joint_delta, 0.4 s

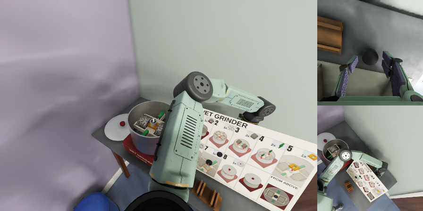R joints 13 117 118 84 58 69 -67, 602 -440 45, -1 0 -100, -29 -96 0, 65. Torso joints 619. Base. Camera 242 1 581, 78 0 -62, 1 -100 0

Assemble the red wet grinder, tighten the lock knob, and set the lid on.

R490469474500540512484500 T501 B500500500
